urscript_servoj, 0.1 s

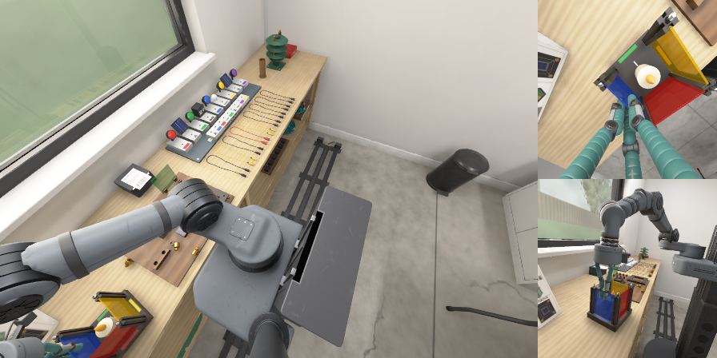R joints -2 -65 59 63 -19 68 -123, 405 448 130, 0 0 -100, -15 -99 0, 7. Torso joints 820. Base. Camera -31 106 839, 23 -48 -85, -90 -43 0
servoj([-0.0365, -1.1309, 1.0229, 1.1009, -0.3248, 1.1905, -2.1553])
rq_move(240)
set_torso([0.820])
set_base([0.000, 0.000, 0.0000])

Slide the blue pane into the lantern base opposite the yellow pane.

servoj([-0.0449, -1.1254, 1.0279, 1.0979, -0.3340, 1.1952, -2.1498])
rq_move(216)
set_base([0.000, 0.000, -0.0002])
